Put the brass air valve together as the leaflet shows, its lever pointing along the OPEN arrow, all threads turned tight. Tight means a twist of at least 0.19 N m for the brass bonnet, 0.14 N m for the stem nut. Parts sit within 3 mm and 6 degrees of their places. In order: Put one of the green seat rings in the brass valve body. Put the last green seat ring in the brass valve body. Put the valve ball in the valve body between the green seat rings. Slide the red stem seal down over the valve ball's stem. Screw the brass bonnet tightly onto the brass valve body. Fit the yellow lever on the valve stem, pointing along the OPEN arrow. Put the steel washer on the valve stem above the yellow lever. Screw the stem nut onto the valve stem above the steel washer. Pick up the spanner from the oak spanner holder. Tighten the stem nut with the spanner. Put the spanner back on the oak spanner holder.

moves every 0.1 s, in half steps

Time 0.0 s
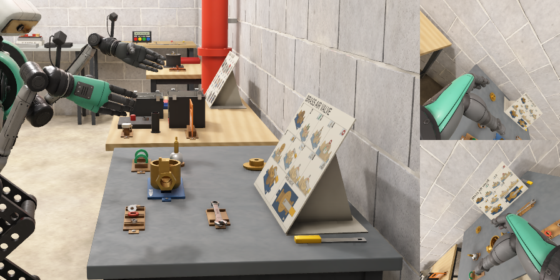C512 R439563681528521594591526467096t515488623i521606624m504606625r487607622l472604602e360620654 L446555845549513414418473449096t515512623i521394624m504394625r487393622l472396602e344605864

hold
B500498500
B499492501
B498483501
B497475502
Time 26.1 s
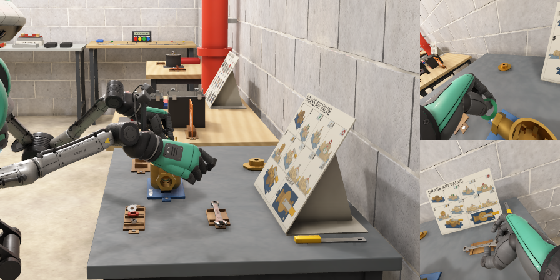C512 R490600633521560577597500474022t516521607i517572607m506543574r490540566l479539560e388589554 L471608744542590491445517418000t509457623i519455624m507455563r490457556l478458551e373619757

L507512532510530518500i502514493
L507518532510530518500
L509522531512530517500
L509524531512530517500t515482493i502512494
L509528531510530518500i502512495
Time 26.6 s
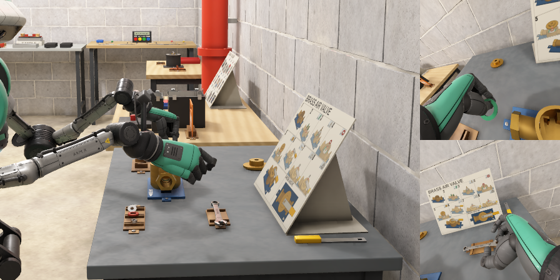C512 R490600633521560577597500474022t516521607i517572607m506543574r490540566l479539560e388589554 L473613752524597491422514439000t509458623i518455623m507455563r490457556l478458551e372614765

L509530531510530518500
L509530531512530517500i502514493
L508530529512530517500i502515493
L508530529510530518500
L507534525508526514500i502514494
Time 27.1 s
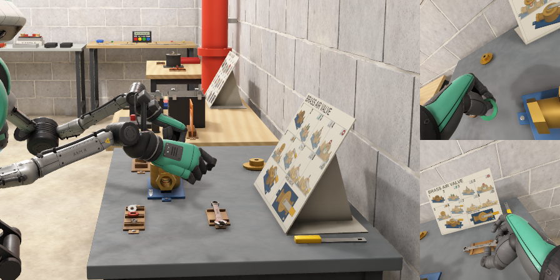C512 R490600633521560577597500474022t516521607i517572607m506543574r490540566l479539560e388589554 L475622760505600497406504465000t509458623i518455624m507455563r490457556l478458551e373610770

L504538520507520510500
L502536510505512507500i502513494
L502532504
L500530500
L499524498
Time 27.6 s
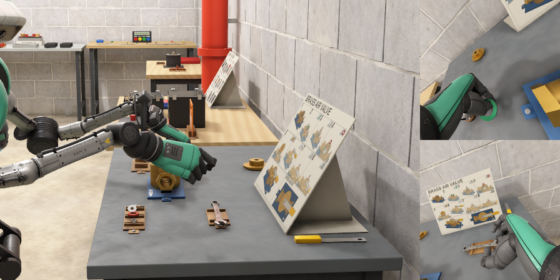C512 R490600633521560577597500474022t516521607i517572607m506543574r490540566l479539560e388589554 L476631763500600500403500474000t509458623i518456623m507455563r490457556l478458551e372610770

L499514498
hold
L500510500
hold
Lt511486496i501509496
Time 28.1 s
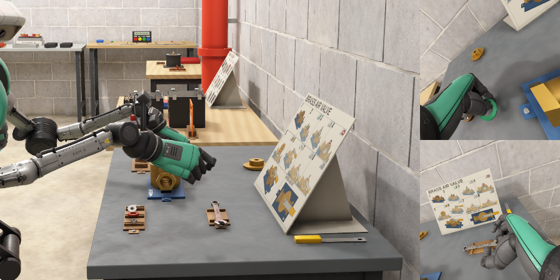C512 R490600633521560577597500474022t516521607i517572607m506543574r490540566l479539560e388589554 L476632763500600501403501474000t509458623i518456623m507455563r490457556l478458551e372610770

Lt504495499i500503499
Lt500501500i500499500
Lt500502500
Lt501502500i499499500
Lt502503500i499497501
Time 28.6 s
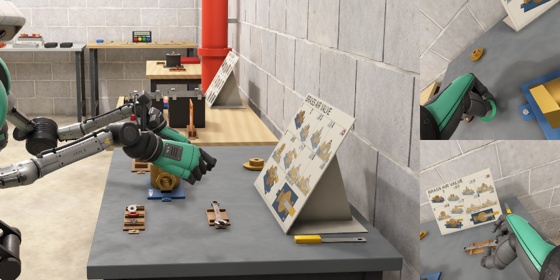C512 R490600633521560577597500474022t516521607i517572607m506543574r490540566l479539560e388589554 L476632763500600500403501475000t507459623i519455624m507455563r490457556l478458551e372610770

Lt503507501i498491502m500501502r500501502l500501501
Lt506515502i497480502m500501505r500503503l501503503
Lt509520502i497474500m500500506r500502506l500501504
Lt509519501i496470499m500500506r500501504l501502504
L498508501t507515500i497478498m499499504r500500503l501501505
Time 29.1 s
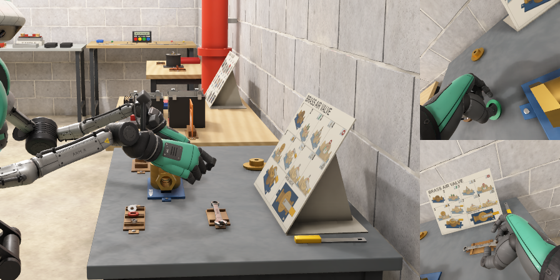C512 R490600633521560577597500474022t516521607i517572607m506543574r490540566l479539560e388589554 L476632763501600500403501474011t513472623i516437624m507455568r490460561l478460554e372610770

L498498501t503505502i499492500m499501505r500500505l501501505
L497486499t500497502i501507502m500501504l500500503
L499468498t497494501i501510502
L500454500t498494500i501510501e511482510
L500452500t499491498i501504499m500500499r500500499
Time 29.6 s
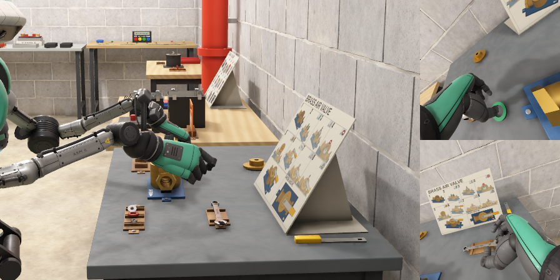C512 R490600633521560577597500474022t516521607i517572607m506543574r490540566l479539560e388589554 L476626763500600500403500474015t515474625i515431625m506457574r490460566l479461559e373608771

L500458500t500498500i500501500m499500500r499500500
L500474500t500499500i500502500
Lt501494498i501509498m500500498r500499498l500500498
Lt500501500i500499500m501500500r501500500l501500500
Li499499501m500500501l500500501
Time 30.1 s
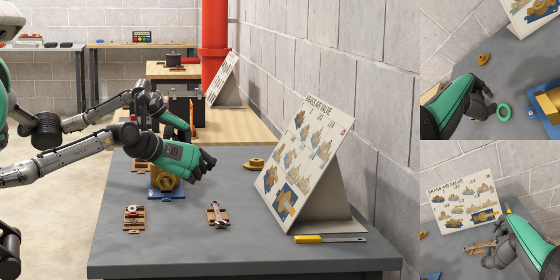C512 R490600633521560577597500474022t516521607i517572607m506543574r490540566l479539560e388589554 L476621763500600500403500474005t516467623i516438624m506457573r490460565l479461558e375606772

Li499497501l500500501
Lt499506502i499494502
Lt499517503i499485502
Lt500527501i499471500
Lt501533497i500471497
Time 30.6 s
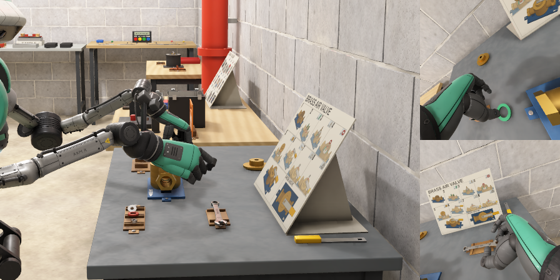C512 R490600633521560577597500474022t516521607i517572607m506543574r490540566l479539560e388589554 L476621763500600500403500474027t514482627i514423627m506457574r491460566l479461560e375606772

Lt501525496i501480497
Li501489498
Li501495499
hold
hold
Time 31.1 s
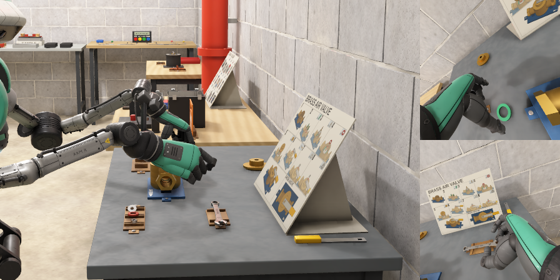C512 R490600633521560577597500474022t516521607i517572607m506543574r490540566l479539560e388589554 L476621763500600500403500474071t515512623i516396624m506457574r491460566l479461560e375606772

Lt500490501i500505501
Lt500485501i500510501
Lt500485498i500512501
L500500500502500499500t500488491i500508498
L498502501504502500500t500487483i499509490
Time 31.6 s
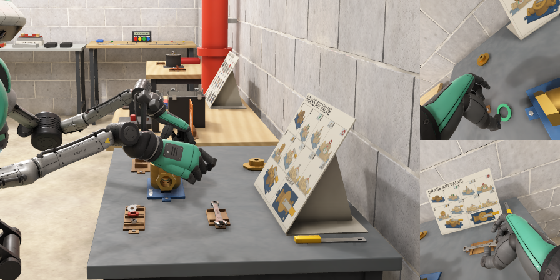C512 R490600633521560577597500474022t516521607i517572607m506543574r490540566l479539560e388589554 L476621763500600501403501475042t516491618i516411625m506457574r491460566l479461560e375606772

Li500511483
L496502500504502500500t501490491i501510485
L496502500507504501500t501489497i501509492
L496504500512506502500t501489499i501510498
L494506501513506501500t501491500i501511500
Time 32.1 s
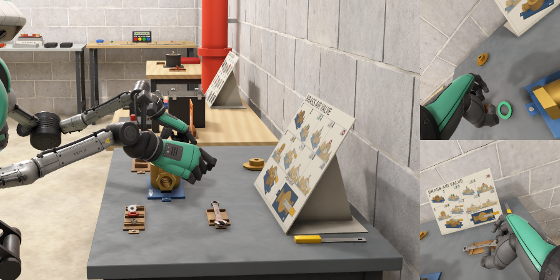C512 R490600633521560577597500474022t516521607i517572607m506543574r490540566l479539560e388589554 L475622763500600509402502478016t517474606i517430608m506457574r491460566l479461560e374606772

L491508499516508502500i501505500
L488508498520510502500i501505500
L487510499525512502500t499506499i500504498m500500499
L487512499529514503500t499505500i500502500m501500500
L487514499532516504500t500499500i500501500
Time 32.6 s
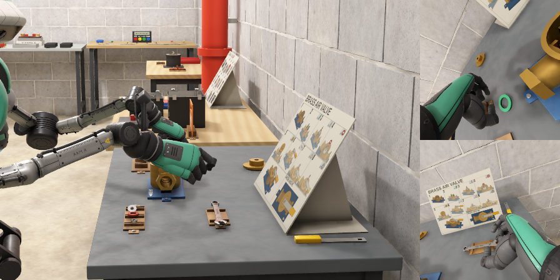C512 R490600633521560577597500474022t516521607i517572607m506543574r490540566l479539560e388589554 L472624764500596528401503488013t517475606i518436607m506457574r491460566l479461560e372606774

L485514500532516504500t501497500m500500501
L483514501532516504500t501496500
L482516499532516504500t500498499i500504499m500500499
L485516500530514504500t500499500i500501500m500499500
L487514499526512504500t500498499i500502499
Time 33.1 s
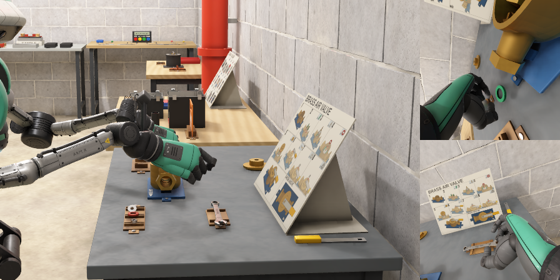C512 R490600633521560577597500474022t516521607i517572607m506543574r490540566l479539560e388589554 L468628765503583555400501503008t517470606i518438607m507457574r491460566l479461560e368606777

L489508500520510502500t500500501i500498500m500500501
L492506501513508501500
L496502500506504499500
hold
L500502500
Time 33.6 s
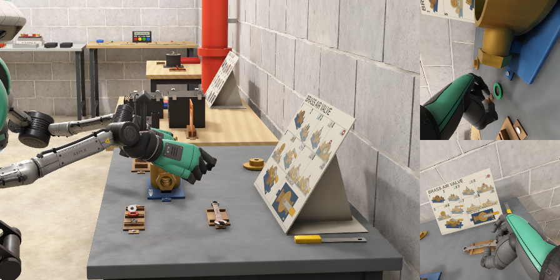C512 R490600633521560577597500474022t516521607i517572607m506543574r490540566l479539560e388589554 L466629766506577564400500509008t517470607i518436607m507457575r491460566l479461560e366606778

L500502500501500502500
L500500500
hold
hold
L498508501
L497516499
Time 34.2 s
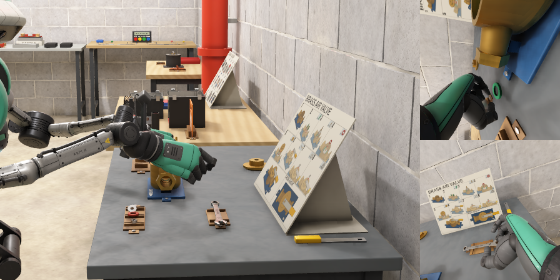C512 R490600633521560577597500474022t516521607i517572607m506543574r490540566l479539560e388589554 L466631766505577564400499509009t517470607i518436608m507457575r491460566l479461560e366606778

L497522499
L499520498
L500520500
L498518501
L498512501
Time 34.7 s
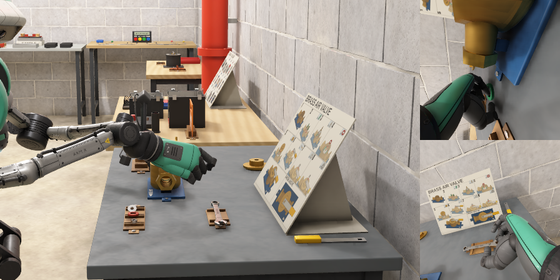C512 R490600633521560577597500474022t516521607i517572607m506543574r490540566l479539560e388589554 L466635766506577564400500509009t517470607i518436607m507457575r491460566l479461560e365608777

L497508499500500500500
Li500501501
hold
Lt500499500
Lt500495499i500505500
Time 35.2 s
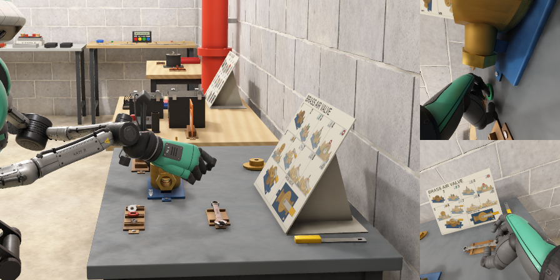C512 R490600633521560577597500474022t516521607i517572607m506543574r490540566l479539560e388589554 L466635765506577564400501509008t517469607i518436608m507457575r491460566l479461560e364608777

L499506503i501505500
Lt500496500i501506500
L499506503i500501500
Li500499500
Lt500499500
Lt500498500
Lt500497500
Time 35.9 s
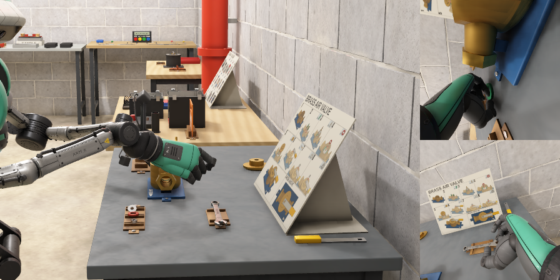C512 R490600633521560577597500474022t516521607i517572607m506543574r490540566l479539560e388589554 L466635765506577564400501509000t517464607i518440608m507457575r491460566l479461560e364608777

hold
Lt500498500
L499500503
L499494503t500497500
L501486502
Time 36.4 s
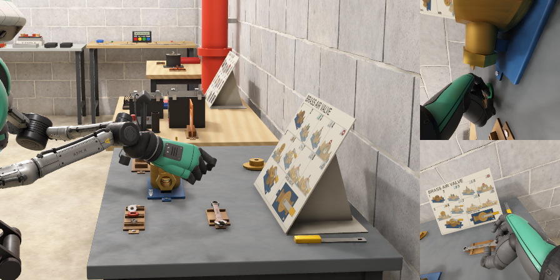C512 R490600633521560577597500474022t516521607i517572607m506543574r490540566l479539560e388589554 L466635766506577564400500509000t517460607i518439608m507457575r491460566l479461560e364608777

L500482500t500497500
L499480498t500500499i500503499m500500499
L500480500t500501500i500501500m499500500
L500482500t500499500i500505500
L500484500
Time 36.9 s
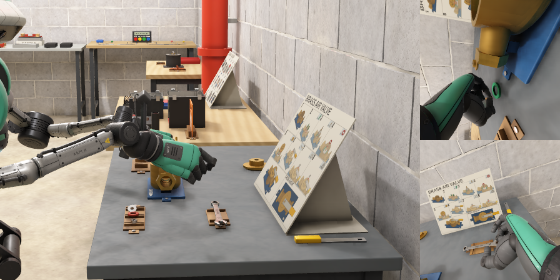C512 R490600633521560577597500474022t516521607i517572607m506543574r490540566l479539560e388589554 L466630765506577564400500509000t517459606i518441608m506457574r491460566l479461560e365607777

L500490500i500505500
L500494500i501505500
Lt500500499i500502499
Lt501496498i501504497m500500499r499500499l500500499
Lt501497498i501503498m501500497r500500497l501500497
Li500502499r500500497
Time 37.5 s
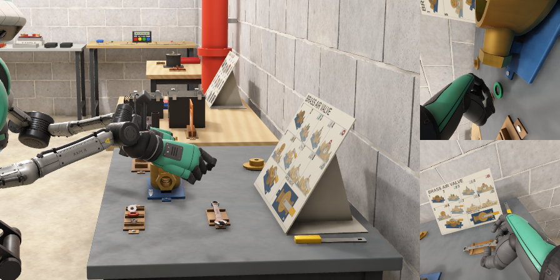C512 R490600633521560577597500474022t516521607i517572607m506543574r490540566l479539560e388589554 L466628765506577564400500509000t517457606i519446608m506457573r490460565l479461559e366606777

Lm500500497r500500497l501500498
Lm500500497r500499498l500499498
hold
Lm500499498r500499499
hold
L500504500t500500499i500501499m500500501
L500510500t500506502i500496500m500501503r500500502l500500502e499496503
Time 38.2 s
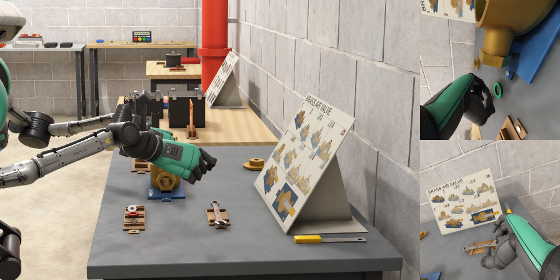C512 R490600633521560577597500474022t516521607i517572607m506543574r490540566l479539560e388589554 L466629765506577564400500509000t518457606i519446608m507456568r490459561l479460555e366606777

L500516500t500511502i499492500m500501504r500501505l500502503
L501516502t500511501i499492500m500501504
L501516502m500500502l500500502
L502514499t500503499m500499502
L502514499i500499500l500499501
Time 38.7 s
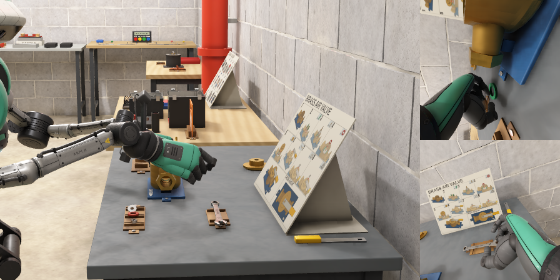C512 R490600633521560577597500474022t516521607i517572607m506543574r490540566l479539560e388589554 L466633766506577564400500509008t518469607i518437608m507457573r490460566l478461559e365607777

L500514500
L500512500
L500510500
hold
L498510501
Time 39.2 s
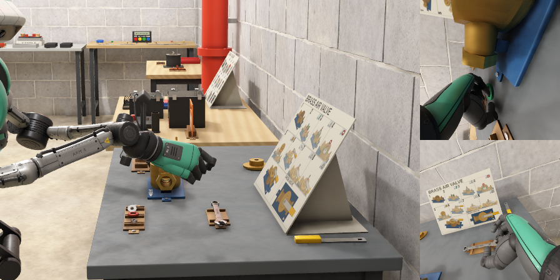C512 R490600633521560577597500474022t516521607i517572607m506543574r490540566l479539560e388589554 L466635765506577564400501509008t518470606i518436607m507456574r490460566l478461559e365607777

hold
hold
hold
L500506500t500496500i500503500
Lt500495500i500504500
L501504502i501505500
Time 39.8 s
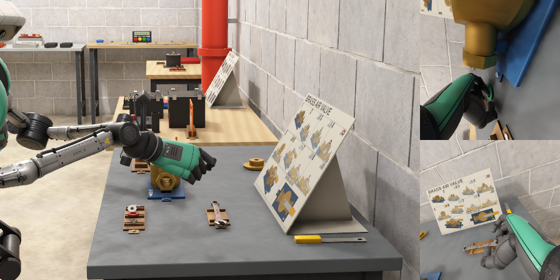C512 R490600633521560577597500474022t516521607i517572607m506543574r490540566l479539560e388589554 L467635765507577564400501509005t518467606i518437608m507456574r490460566l478461559e365607777

Li501505500
L498506501t500499500i501505500
Lt500499500i501505500
Lt500503500i501505500
Lt500502500i500500501
